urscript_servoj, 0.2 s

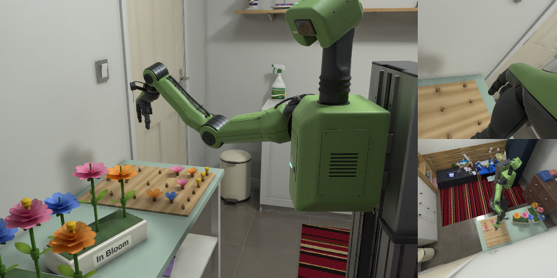R joints 62 38 70 -102 31, 614 -539 274, 4 0 -100, 50 -87 2, 52, tips 15 1 124, 15 93 125, 6 43 74, -10 40 66. Torso joints 595. Base. Camera 294 821 643, 5 -95 -30, -100 -5 -1
servoj([1.0830, 0.6665, 1.2290, -1.7886, 0.5490])
rq_move(118)
set_thumb([0.015, 0.001, 0.124])
set_index([0.015, 0.093, 0.125])
set_middle([0.006, 0.043, 0.074])
set_ring([-0.010, 0.040, 0.066])
set_torso([0.595])
set_base([0.000, 0.000, 0.0000])

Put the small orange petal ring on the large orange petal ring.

servoj([0.9504, 0.6334, 1.3390, -1.7928, 0.6145])
rq_move(116)
set_thumb([0.014, 0.001, 0.124])
set_ring([-0.010, 0.040, 0.065])
set_base([0.000, 0.000, 0.0006])
